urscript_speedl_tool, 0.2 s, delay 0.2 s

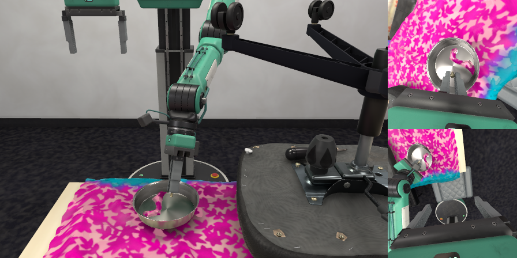R -228 118 741, 0 100 0, -100 0 1, 110. L -47 409 590, -13 88 -46, -27 42 87, 11. Camera 465, 0 41 91, 100 0 0

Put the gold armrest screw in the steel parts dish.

speedl(in_tool([0.000, 0.000, 0.000, 0.00, 0.00, 0.00]), a=5) # right
rq_move(0) # right
speedl(in_tool([-0.006, 0.012, 0.023, 0.00, 0.00, 0.00]), a=5) # left
rq_move(237) # left
